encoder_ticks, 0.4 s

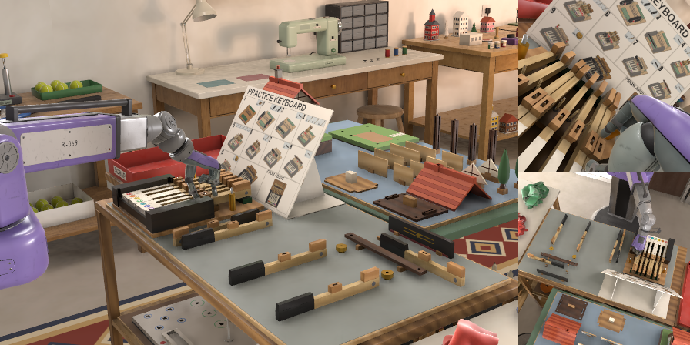R joints -35 80 88 -27 -50 42, 622 342 73, 3 -4 -100, 100 8 3, 16, tips 15 21 122, 15 72 123, 7 33 74, -8 29 67, -17 31 58. Torso joints 687. Base. Camera -21 -1326 714, 41 86 -31, 90 -44 -4
1644,2963,88,1739,1476,2525,16,15,21,122,15,72,123,7,33,74,-8,29,67,-17,31,58,687,0,0,2048

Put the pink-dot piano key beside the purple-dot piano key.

1645,2965,88,1740,1474,2524,23,15,17,122,15,74,123,6,36,86,-8,32,78,-18,32,67,687,0,0,2048
